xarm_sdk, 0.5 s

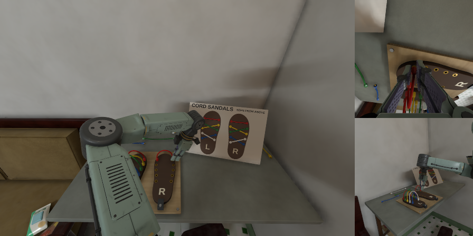R 721 51 58, -4 36 -93, -97 -25 -6, 12. Base. Camera 244 6 608, 84 6 -54, 7 -100 0
arm.set_servo_cartesian([720.8, 50.8, 57.5, -176.6, 20.7, -74.1])
arm.set_gripper_position(83)
base.move(0.0, 0.0, 0.0)

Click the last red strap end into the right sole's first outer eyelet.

arm.set_servo_cartesian([721.8, 50.9, 46.5, -176.6, 20.2, -74.2])
arm.set_gripper_position(0)
base.move(-0.2, 0.0, 0.0)
